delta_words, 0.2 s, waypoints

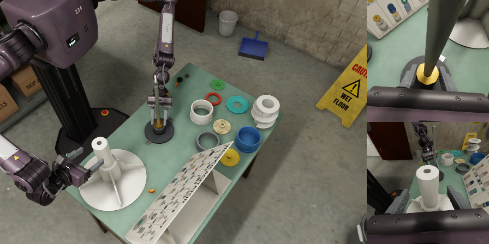R -301 938 513, 43 42 80, 88 0 -48, 81. L -87 1142 807, -6 71 -71, -100 0 8, 45. Base. Camera 1915, 2 82 58, 100 -2 0

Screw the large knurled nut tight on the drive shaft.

R near 1 L right 1 down 1 near 1 cw 23 close 3 B500500500
